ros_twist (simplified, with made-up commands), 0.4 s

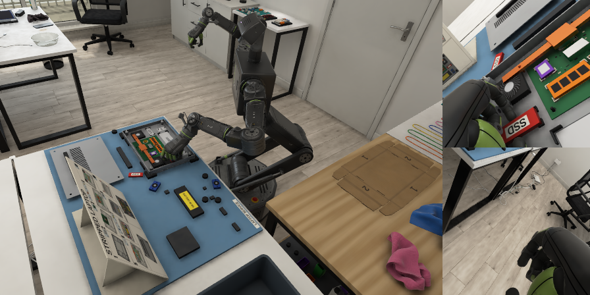R 303 -478 207, 0 0 -100, 77 64 0, 17, tips 17 24 107, 17 70 108, 7 43 74, -10 40 66, -21 39 59. L 416 382 16, 6 4 -100, -86 -51 -7, 13, tips 17 -28 106, 18 -66 108, 6 -45 63, -10 -42 56, -22 -42 51. Base. Camera 333 1417 954, -10 -76 -64, -99 7 7

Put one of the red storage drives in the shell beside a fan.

right_twist: {linear: {x: -0.001, y: 0.000, z: 0.000}, angular: {x: 0.00, y: 0.00, z: 0.00}}
right_gripper: {position: 0.018}
right_thumb: {thumb_x: 0.000, thumb_y: 0.000, thumb_z: 0.000}
right_index: {index_x: 0.000, index_y: 0.000, index_z: 0.000}
right_middle: {middle_x: 0.000, middle_y: 0.000, middle_z: 0.000}
right_ring: {ring_x: 0.000, ring_y: 0.000, ring_z: 0.000}
right_little: {little_x: 0.000, little_y: 0.000, little_z: 0.000}
left_twist: {linear: {x: 0.009, y: 0.003, z: 0.076}, angular: {x: -0.02, y: 0.01, z: 0.07}}
left_gripper: {position: 0.014}
left_thumb: {thumb_x: 0.000, thumb_y: 0.000, thumb_z: 0.000}
left_index: {index_x: 0.000, index_y: 0.000, index_z: 0.000}
left_middle: {middle_x: 0.000, middle_y: -0.001, middle_z: 0.004}
left_ring: {ring_x: 0.000, ring_y: 0.000, ring_z: 0.000}
left_little: {little_x: 0.000, little_y: 0.000, little_z: 0.000}
cmd_vel: {linear: {x: 0.000, y: 0.000}, angular: {z: 0.000}}
